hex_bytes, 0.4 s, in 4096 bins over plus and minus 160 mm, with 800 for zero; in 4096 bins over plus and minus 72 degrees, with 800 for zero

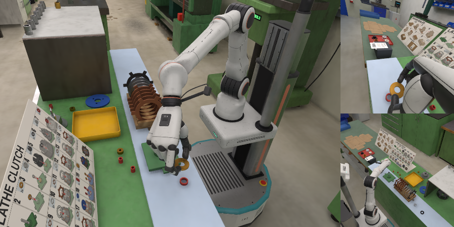R 60 582 520, 30 94 -13, -42 1 -91, 23, tips 24 35 155, 24 96 157, 9 64 90, -14 61 79, -31 59 72. Base. Camera 1498, 2 59 81, 100 -4 0

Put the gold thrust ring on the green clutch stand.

4B45354E37AB8068F8F0E80080E8008007F47F3800800800800800800800800800800800800
